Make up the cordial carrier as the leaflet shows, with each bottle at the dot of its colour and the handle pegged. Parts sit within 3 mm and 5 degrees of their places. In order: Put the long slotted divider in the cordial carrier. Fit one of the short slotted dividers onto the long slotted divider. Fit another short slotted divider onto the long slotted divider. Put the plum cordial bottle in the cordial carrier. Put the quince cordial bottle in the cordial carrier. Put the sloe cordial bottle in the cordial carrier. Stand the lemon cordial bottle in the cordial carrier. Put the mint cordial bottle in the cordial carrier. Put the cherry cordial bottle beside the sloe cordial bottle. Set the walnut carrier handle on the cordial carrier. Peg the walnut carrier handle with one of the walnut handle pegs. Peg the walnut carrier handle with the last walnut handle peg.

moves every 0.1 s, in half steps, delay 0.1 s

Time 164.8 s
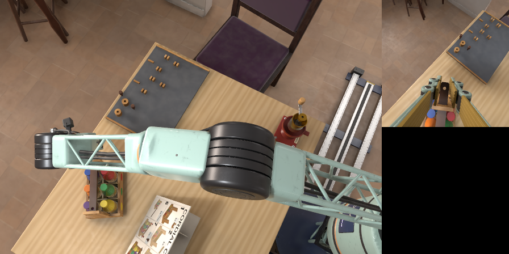C570 R408772328498595532600500507023e515641282

R502500480
R500500479
R502500480
R503500483
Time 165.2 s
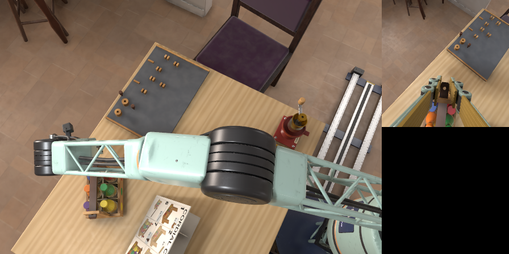C570 R408772324498595531600500507023e515640280

R501500487
hold
hold
hold
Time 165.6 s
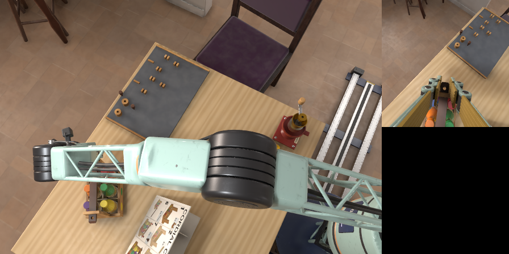C570 R408772321498595532600500507023e515640278

hold
R500500500500500500511
hold
hold
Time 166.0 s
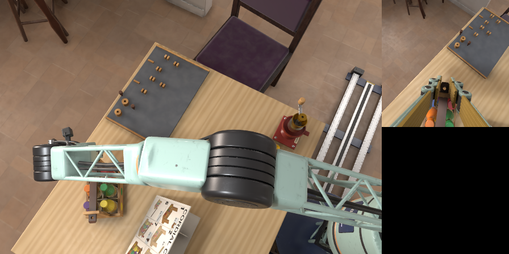C570 R408772321498595531600500507024e515640278

hold
hold
hold
R500484500
R500468500
